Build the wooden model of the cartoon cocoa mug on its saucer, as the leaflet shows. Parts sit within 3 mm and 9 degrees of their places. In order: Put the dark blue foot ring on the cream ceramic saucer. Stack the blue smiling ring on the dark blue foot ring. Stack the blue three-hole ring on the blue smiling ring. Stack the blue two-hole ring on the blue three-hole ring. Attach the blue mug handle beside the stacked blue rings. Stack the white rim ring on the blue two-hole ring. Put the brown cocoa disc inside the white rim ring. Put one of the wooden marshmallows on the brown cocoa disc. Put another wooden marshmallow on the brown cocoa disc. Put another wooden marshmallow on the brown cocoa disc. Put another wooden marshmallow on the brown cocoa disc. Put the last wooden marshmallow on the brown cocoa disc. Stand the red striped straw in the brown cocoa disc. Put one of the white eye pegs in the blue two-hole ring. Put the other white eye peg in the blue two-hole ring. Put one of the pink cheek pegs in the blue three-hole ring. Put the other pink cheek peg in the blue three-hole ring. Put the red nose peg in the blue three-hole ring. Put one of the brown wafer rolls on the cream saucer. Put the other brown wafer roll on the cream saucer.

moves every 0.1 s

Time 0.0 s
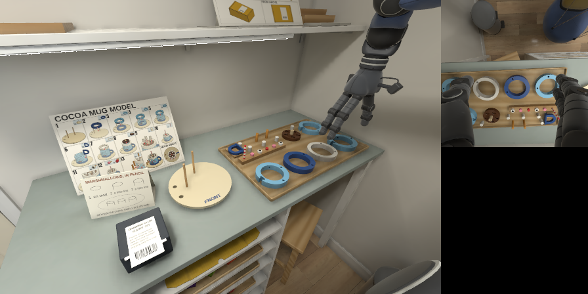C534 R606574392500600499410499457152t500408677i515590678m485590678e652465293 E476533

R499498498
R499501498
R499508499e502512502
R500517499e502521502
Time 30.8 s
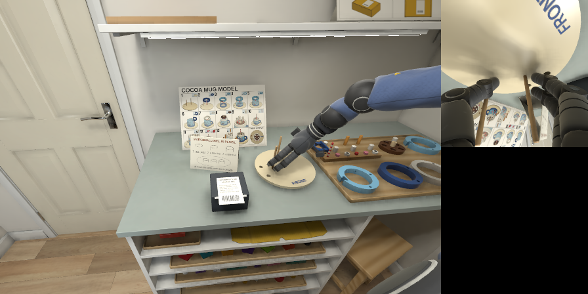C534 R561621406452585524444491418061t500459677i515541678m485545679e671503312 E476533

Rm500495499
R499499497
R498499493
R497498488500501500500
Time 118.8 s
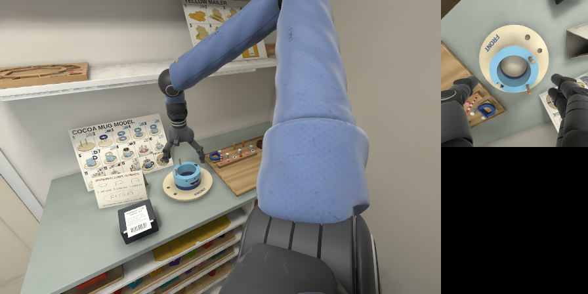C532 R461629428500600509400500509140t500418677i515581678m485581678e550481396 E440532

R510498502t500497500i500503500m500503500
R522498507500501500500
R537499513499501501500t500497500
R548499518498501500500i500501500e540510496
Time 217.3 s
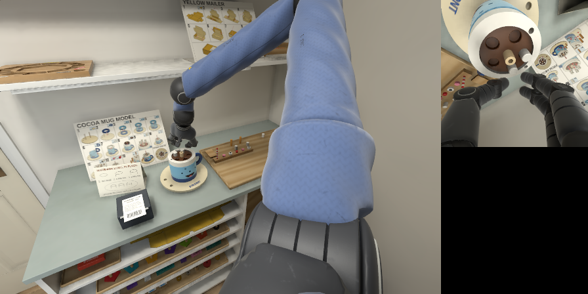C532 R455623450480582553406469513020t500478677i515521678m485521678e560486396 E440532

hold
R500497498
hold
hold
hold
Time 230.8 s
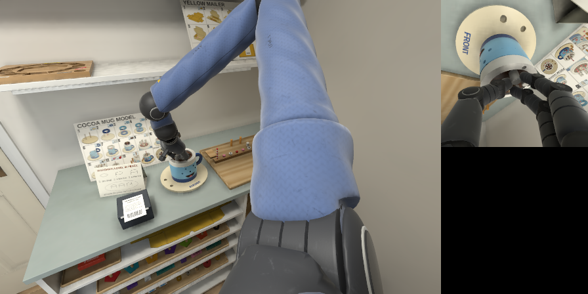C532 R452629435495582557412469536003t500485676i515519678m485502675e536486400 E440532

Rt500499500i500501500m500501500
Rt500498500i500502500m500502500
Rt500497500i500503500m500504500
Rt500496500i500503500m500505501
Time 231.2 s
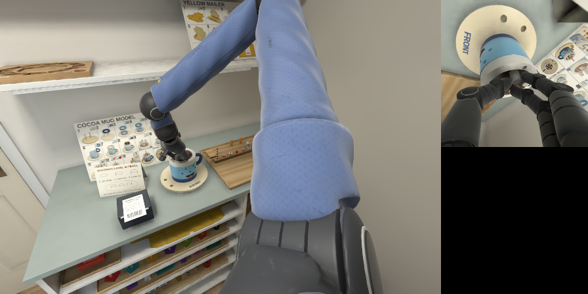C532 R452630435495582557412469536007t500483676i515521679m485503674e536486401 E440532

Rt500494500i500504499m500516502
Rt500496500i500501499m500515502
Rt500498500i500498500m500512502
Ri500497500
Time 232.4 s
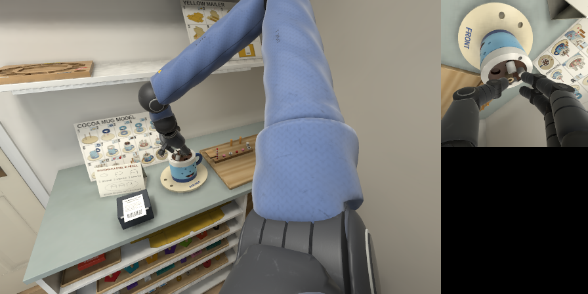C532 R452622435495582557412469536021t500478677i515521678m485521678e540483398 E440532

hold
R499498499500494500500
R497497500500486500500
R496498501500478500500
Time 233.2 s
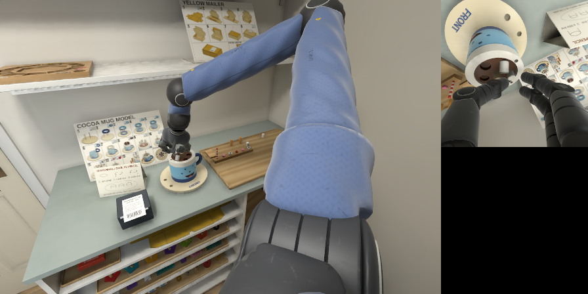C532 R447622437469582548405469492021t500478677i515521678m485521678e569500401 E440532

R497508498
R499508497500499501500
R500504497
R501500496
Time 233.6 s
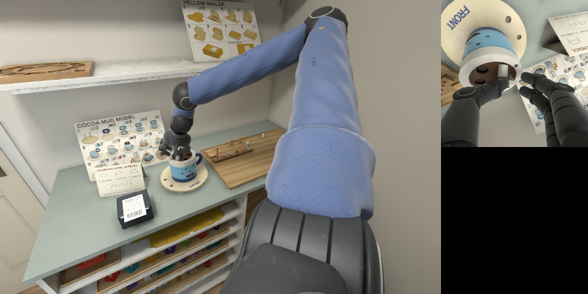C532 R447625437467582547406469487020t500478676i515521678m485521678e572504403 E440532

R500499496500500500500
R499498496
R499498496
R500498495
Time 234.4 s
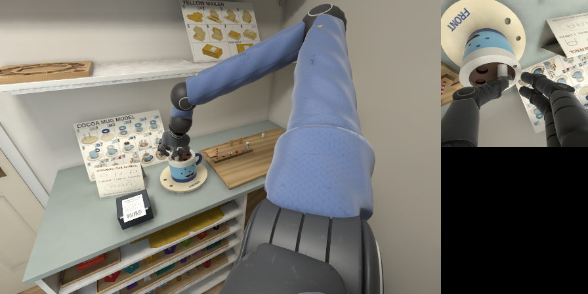C532 R446625435467581548406469487021t500478676i515521678m485521678e570502402 E440532

R500501494
R499502493
R499503493
Rt500499501
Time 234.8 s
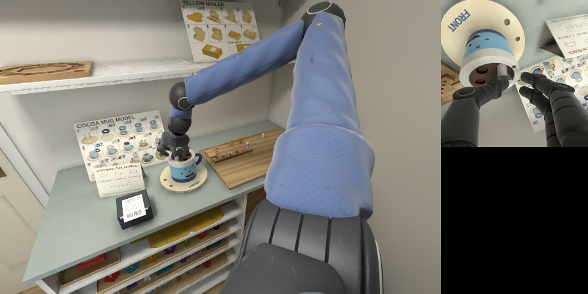C532 R445624434467581548406470486020t500478676i515521678m485521678e569501402 E440532

R500504494
R500504493
R499505493
R500501493t500497502
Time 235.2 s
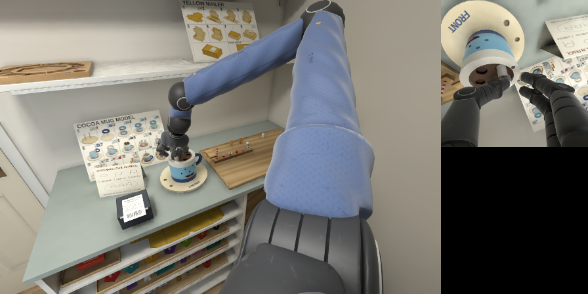C532 R445624433467581548406470486018t500480676i515521678m485521678e568501402 E440532

R500495494t500495502
R501488497t500494502
R501484498
R501488498t500500499
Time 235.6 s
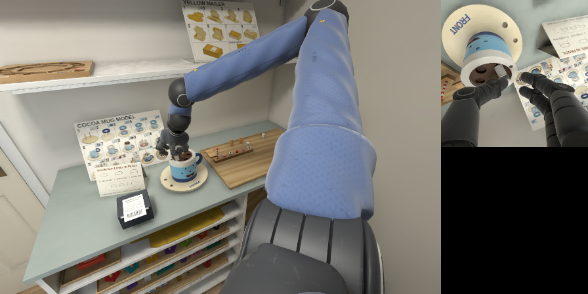C532 R446620432467582547406469487022t500476677i515521678m485521678e571499401 E440532

Rt500502499
R500498499
Rt500501500
hold
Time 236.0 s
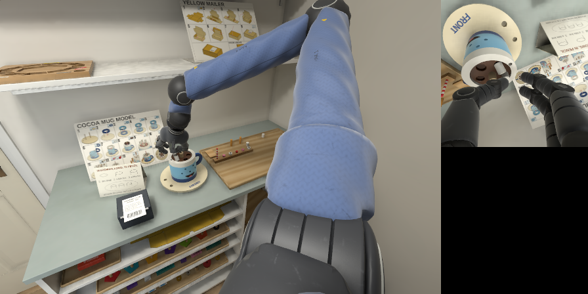C532 R445620432467582547406469487021t500478677i515521678m485521678e571499401 E440532

R499499501500502497500
R496500504500504493500
R492501505499506489500
R490502506499508487500
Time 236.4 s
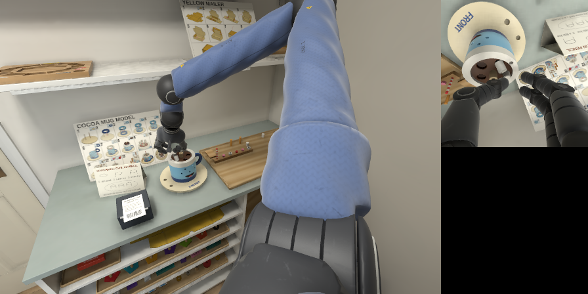C532 R444621434477585548403478492021t500478677i515521678m485521678e556490400 E440532

R493505503500506491500
R498507499500502496500
R503505499
R503500499
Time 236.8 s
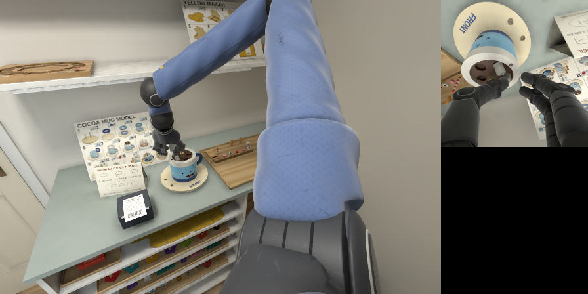C532 R443624435487587549401487498021t500478677i515521678m485521678e544485400 E440532

hold
hold
hold
hold
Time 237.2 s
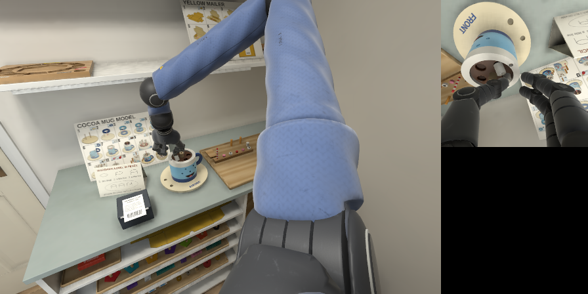C532 R443624435487586549401487497021t500478677i515521678m485521678e542485399 E440532

R501500497
R502502496
R502502497
R501501497
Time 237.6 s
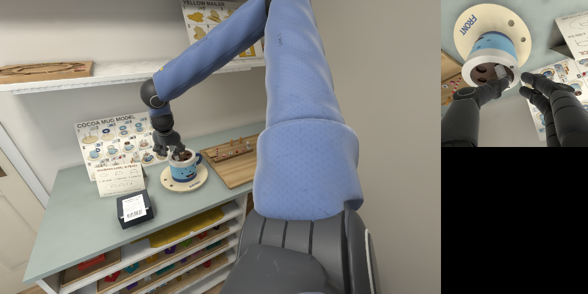C532 R443625435487586549401487497021t500478677i515521678m485521678e542485400 E440532

hold
R501498497
hold
R502498497
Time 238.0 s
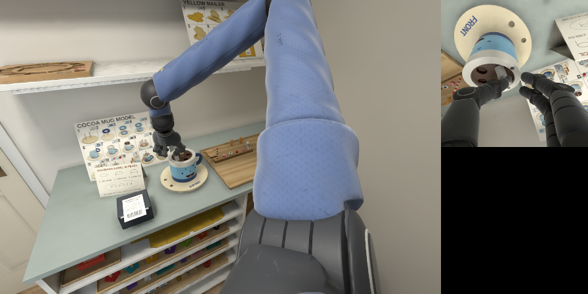C532 R444625434487586549401487497021t500478677i515521678m485521678e542485400 E440532

R502498496
hold
R501499497
R501499497
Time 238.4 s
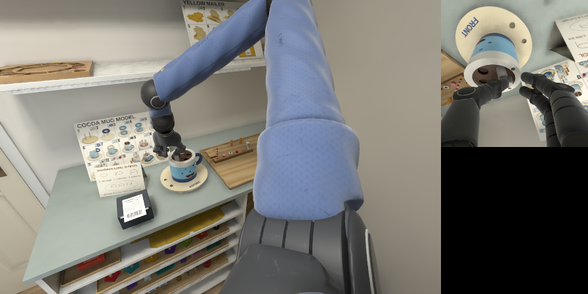C532 R444625433487586549401487497021t500478677i515521678m485521678e543485400 E440532

hold
hold
hold
hold
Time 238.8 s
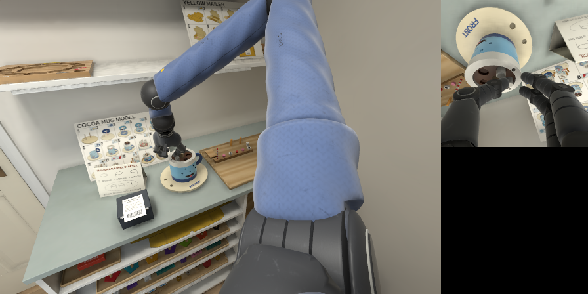C532 R444625433487586549401487497020t500478677i515521678m485521678e543485400 E440532

R501492498
R501485498
R500483498
R500486498
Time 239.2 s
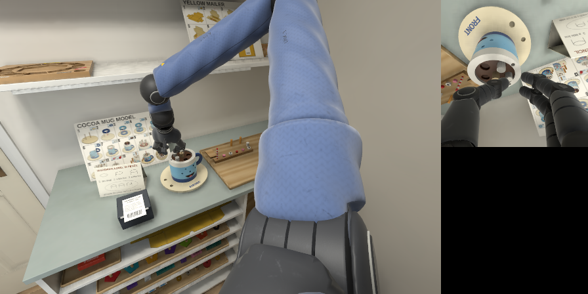C532 R444621433487586549401487497020t500478677i515521678m485521678e545484398 E440532

R500490498
hold
hold
R501499499
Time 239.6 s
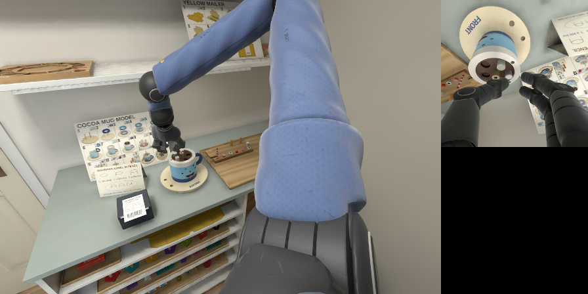C532 R444619433487586548401487497020t500478677i515521678m485521678e545483398 E440532

hold
hold
R500498498e503504500
Re503505499
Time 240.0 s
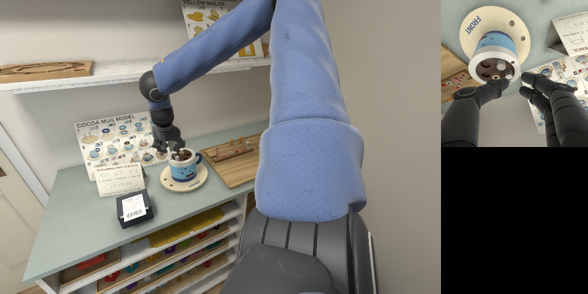C532 R444618433487586548401487497020t500478677i515521678m485521678e546482397 E440532

Re505508499
R500497499e506509498
Re507511498
R500497498e508511497
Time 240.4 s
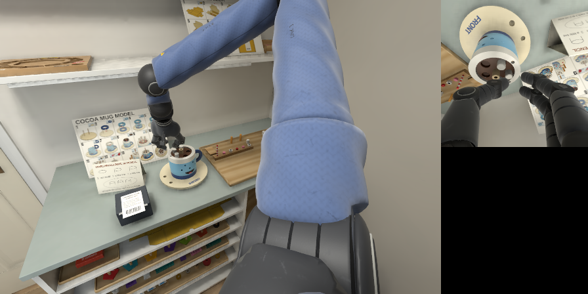C532 R444614433487586549401487497020t500478677i515521678m485521678e547480396 E440532

Re507511496
Re507514496
R501498498e509515495
Re509515494
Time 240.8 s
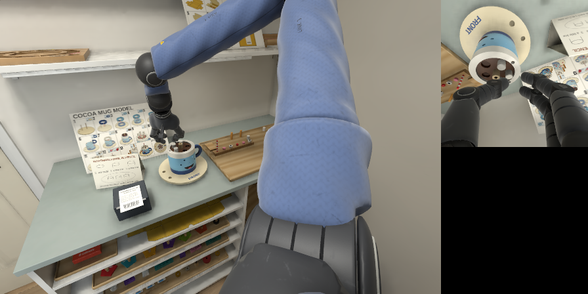C532 R444605433487586549401487497020t500478677i515521678m485521678e550476393 E440532

Re508515494
Re507516495
Re507516494
Re507516494
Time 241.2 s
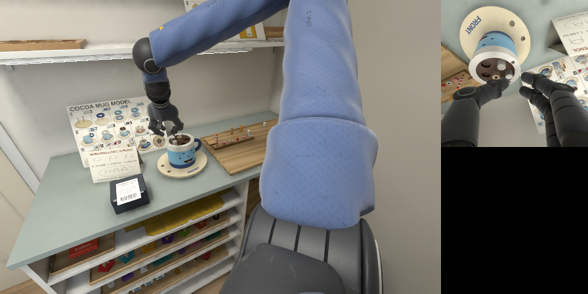C532 R444597433487586549401487497020t500478677i515521678m485521678e553473389 E440532

Re507516494
Re506516495
Re506516495
Re506516495
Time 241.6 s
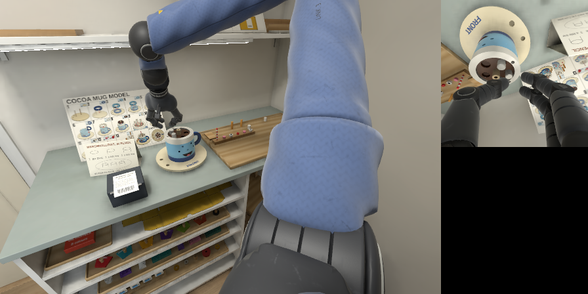C532 R444587433487586549401487497020t500478677i515521678m485521678e556470386 E440532

R501499498e506516495
Re505515496
Re504512496
Re503510497
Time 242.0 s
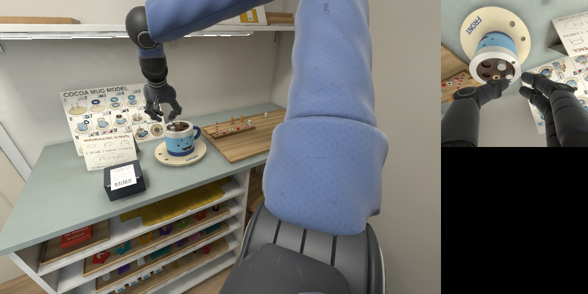C532 R444579433487586549401487497020t500478677i515521678m485521678e558466383 E440532

Re503510498
hold
Re502507501
R501499499500500501500
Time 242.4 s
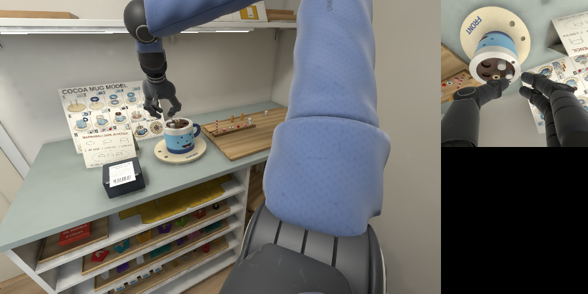C532 R444576433487586549401487497020t500478677i515521678m485521678e558465382 E440532

hold
hold
R500499498
hold
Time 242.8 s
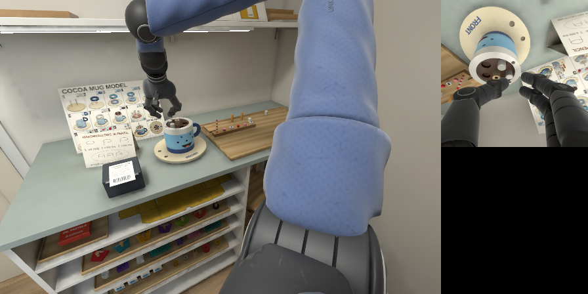C532 R444576433486586549401486497020t500478677i515521678m485521678e559466382 E440532

hold
hold
B503495497
B507486491
B511477486
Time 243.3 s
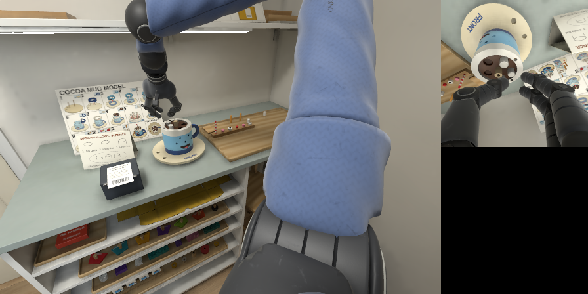C532 R444575434486586549401486497020t500478677i515521678m485521678e559466383 E440532

B514469482
B517463478
B519459475
B520456474
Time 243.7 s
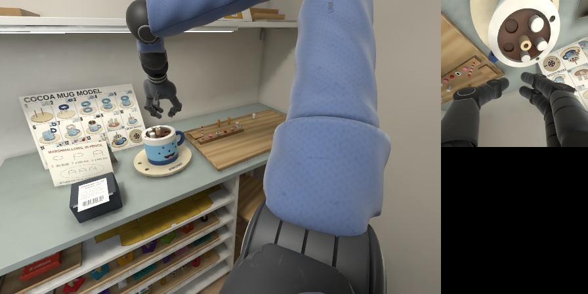C532 R444576434486586549401486497020t500478677i515521678m485521678e559467382 E440532

B520457474
B518460476
B517463478
B514470482
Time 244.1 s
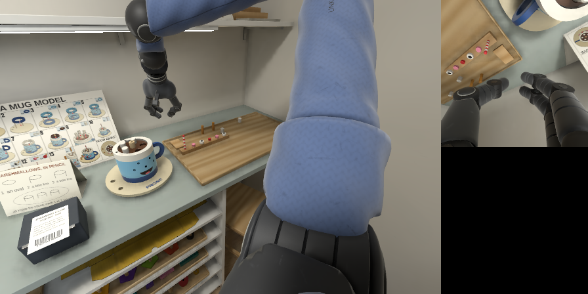C532 R444576433486586548401486497020t500478677i515521678m485521678e561466383 E440532

B510478487
B506488493
hold
hold
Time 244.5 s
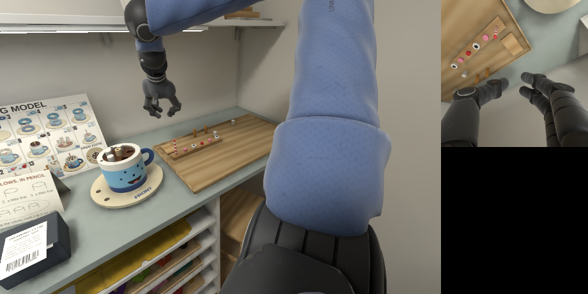C532 R444576432486586548401486497020t500478677i515521678m485521678e559466381 E440532

hold
hold
hold
hold
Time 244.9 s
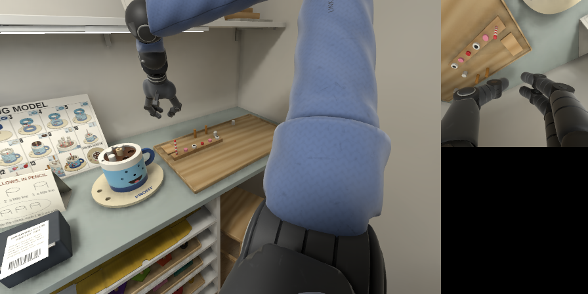C532 R444576433486586549401486497020t500478677i515521678m485521678e559466382 E440532

hold
hold
hold
hold
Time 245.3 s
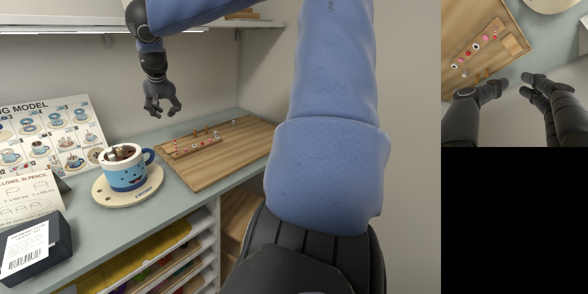C532 R444576433486586549401486497020t500478677i515521678m485521678e559466382 E440532

R509499506499495500500t500497500i500502500m500503500
R519499513498490500500
R527500519498487501500
R529501522498485501500
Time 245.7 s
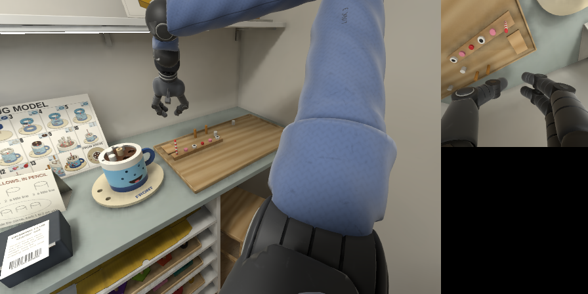C532 R451576439480587544402485485025t500475677i515523678m485523678e574475385 E440532

R529503522497484500500e550541507
R529505522498483500500e543529498
R529507522499483501500e537512487
R529508521499484502500e529499481
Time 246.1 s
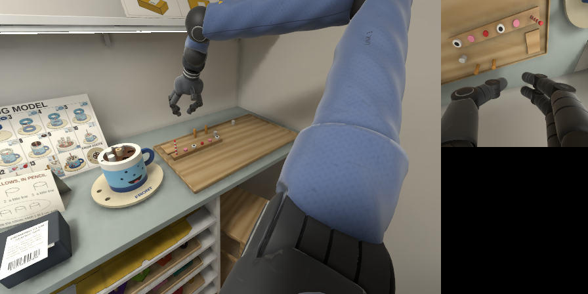C532 R461578448470588536408483464026t500475677i515523678m485524678e592486383 E440532

R532510524500482502500e524495479
R539516531500479503500e528508485
R544522535500477505500e531525495
R546530537501476506500e528532502
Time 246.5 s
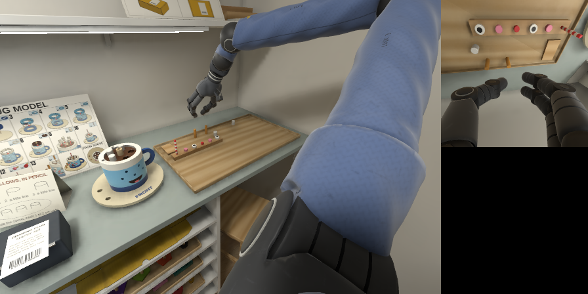C532 R479585463455587522426478436026t500475677i515523678m485524678e604489377 E440532

R542536534502477506500
R533540526502482505500
R524541518502487503500
R513533509502493502500
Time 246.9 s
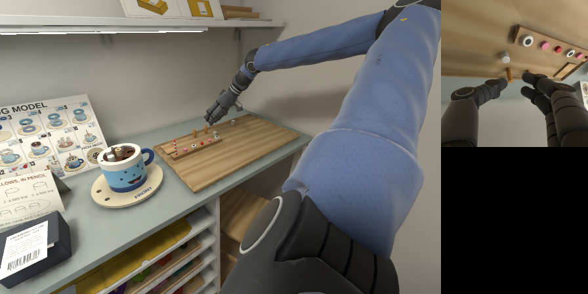C532 R492601474445583510447475419026t500475677i515523678m485524678e609501380 E440532

R505521502
R502509499501500500500
hold
hold
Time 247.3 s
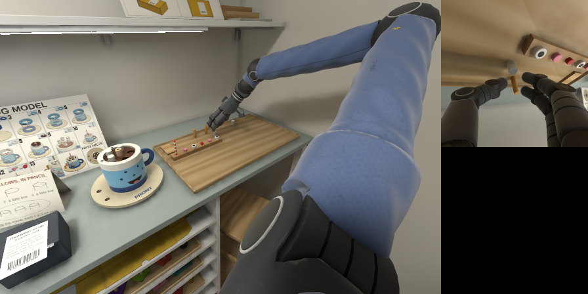C532 R494609476443582509452475416026t500475677i515523678m485524678e610504381 E440532

hold
R500506498500500499500
R500513497
R500514498
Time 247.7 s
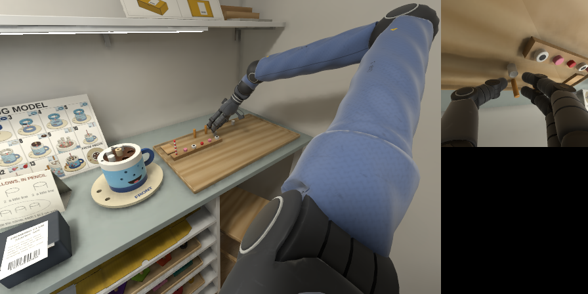C532 R494612476444582509451476416026t500475677i515523678m485524678e609505382 E440532

R501510499
R500504498
hold
hold
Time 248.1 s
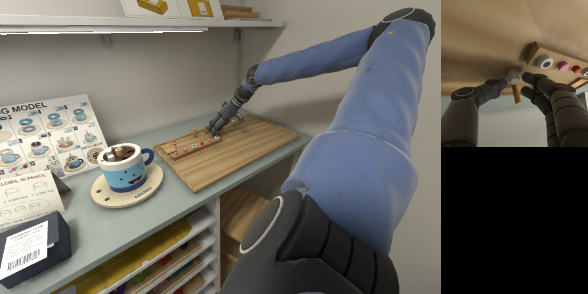C532 R494615475444582509451476416026t500475677i515523678m485524678e609506383 E440532

R501498499
hold
hold
Rt500505500i500495500m500494500
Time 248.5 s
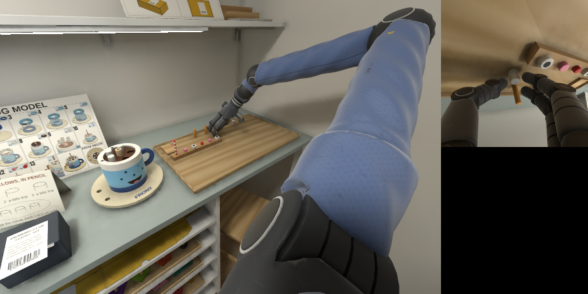C532 R494615475444582509451476416026t500475677i515523678m485524678e609506383 E440532

hold
Rt500505500i500495500m500494500
Rt500505500i500495500m500494500
Rt500505500i500495500m500494500
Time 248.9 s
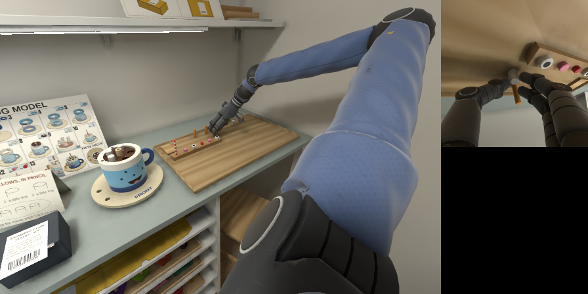C532 R494615475444582509451476416013t500481677i515518678m485516678e609506383 E440532

Rt500500499i500499500m500494500
Rt500499500m500494500
Ri500500499m500494499
Rt500503499i500497499m500498499
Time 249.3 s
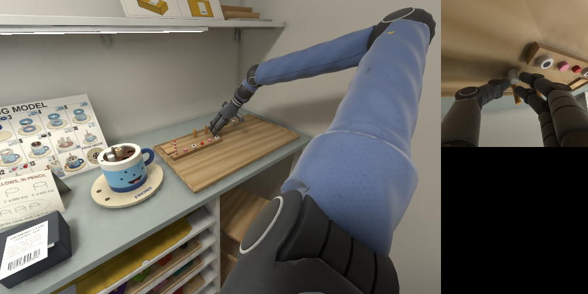C532 R494615475444582509451476416011t500480677i515518678m485509678e609506383 E440532

Rt500508497i500494498m500497498
Rt500512496i500490497m500495497
Rt500511495i500489496m500494497
R500494499t500510496
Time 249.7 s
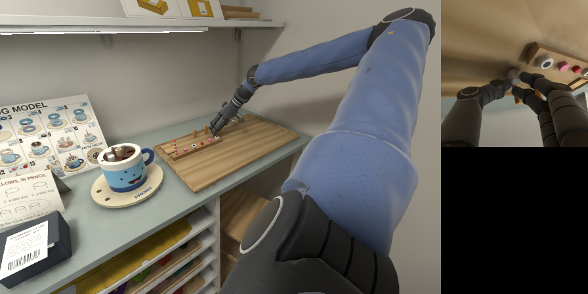C532 R494615475444582509451476416004t500484675i515518678m485504675e609506383 E440532

R500486499i500487496
R500480498t500508497
R500479498
R501484499
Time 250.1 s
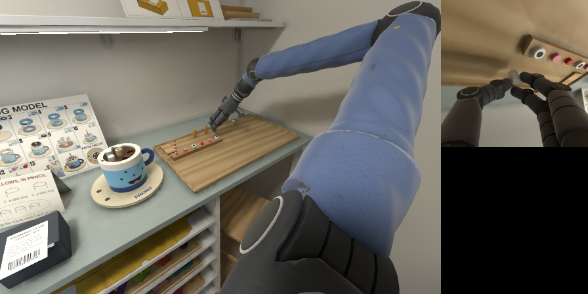C532 R494608475444582509451476416003t500484675i515518679m485503675e610503381 E440532

R501492499
hold
hold
R498488496500499500500
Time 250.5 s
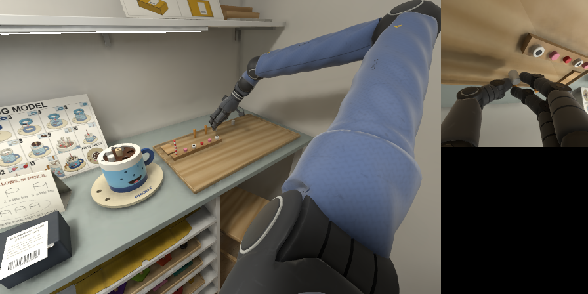C532 R494608475444582509451476416003t500484675i515518679m485503675e610503381 E440532

R494478491500497499500
R484470479500494499500
R473468467499491498500e489483498
R466470458498489497500e484481500
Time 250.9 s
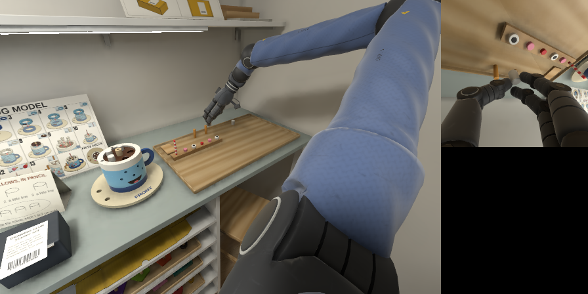C532 R486595465445584503459476412003t500484675i515518679m485503675e607496379 E440532

R462474454498487498500e483484503
R461479452498486498500e483487505
R460482451497486499500e481489507
R459485450497486499500e479492509
